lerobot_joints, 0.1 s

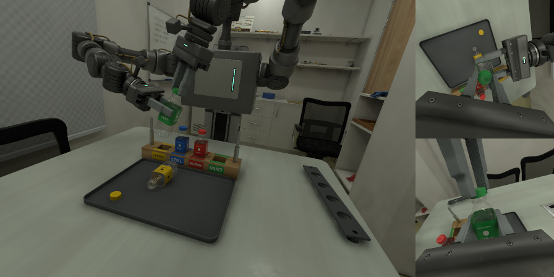R joints 98 38 -109 105 -6 21 -96, 541 -13 254, 3 94 -35, 100 -3 1, 45. L joints 135 7 -129 91 -30 44 -22, 541 3 318, 0 -34 -94, -55 -79 28, 30. Torso joints 642. Base. Camera 1042 237 370, -91 -25 -33, -30 95 9
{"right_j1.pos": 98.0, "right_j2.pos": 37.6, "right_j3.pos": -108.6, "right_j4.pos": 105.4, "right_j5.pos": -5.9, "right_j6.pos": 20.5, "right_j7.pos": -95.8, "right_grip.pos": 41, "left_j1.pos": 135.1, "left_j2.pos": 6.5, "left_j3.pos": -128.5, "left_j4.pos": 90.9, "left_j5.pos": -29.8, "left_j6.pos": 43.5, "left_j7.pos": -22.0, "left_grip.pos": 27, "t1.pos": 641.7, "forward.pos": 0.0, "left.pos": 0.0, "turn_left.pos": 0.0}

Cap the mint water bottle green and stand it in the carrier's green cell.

{"right_j1.pos": 98.0, "right_j2.pos": 36.5, "right_j3.pos": -108.5, "right_j4.pos": 102.2, "right_j5.pos": -6.2, "right_j6.pos": 26.5, "right_j7.pos": -95.6, "right_grip.pos": 39, "left_j1.pos": 135.7, "left_j2.pos": 6.2, "left_j3.pos": -130.1, "left_j4.pos": 91.0, "left_j5.pos": -27.4, "left_j6.pos": 44.3, "left_j7.pos": -50.0, "left_grip.pos": 0, "t1.pos": 641.0, "forward.pos": -0.1, "left.pos": 0.0, "turn_left.pos": 0.0}
